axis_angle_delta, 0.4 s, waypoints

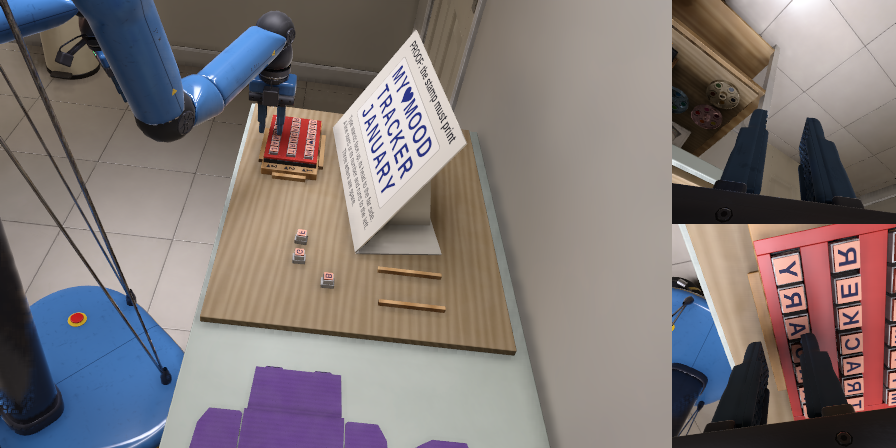R 494 -119 70, 1 -1 -100, 66 -75 2, 28. L 298 140 96, 25 -7 -97, 23 97 -1, 28. Base. Camera -299 -960 839, 59 46 -67, 69 -71 12

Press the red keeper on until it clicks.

right position: 0.2 -0.3 0.4; rotation: -0.59 -0.80 0.10 0.1
left position: 0.0 0.0 0.0
base: 0.0 0.0 0.0
